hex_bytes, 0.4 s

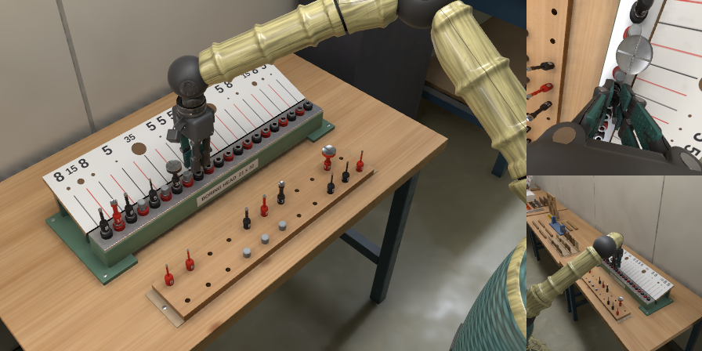R -151 911 972, -1 100 0, -70 0 72, 13. Base. Camera 1043, 0 70 71, 100 0 0

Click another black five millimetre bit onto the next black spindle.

80480387C800800800FFF800800800
